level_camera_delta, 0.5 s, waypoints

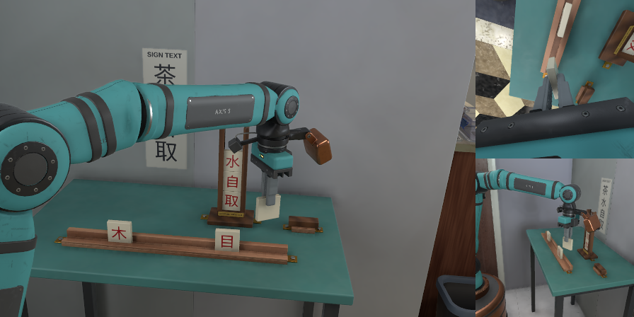R 88 459 954, 0 100 0, -42 0 91, 11. Camera 612, 1 36 93, 100 -4 0

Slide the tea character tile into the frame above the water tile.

R489428524500412500489
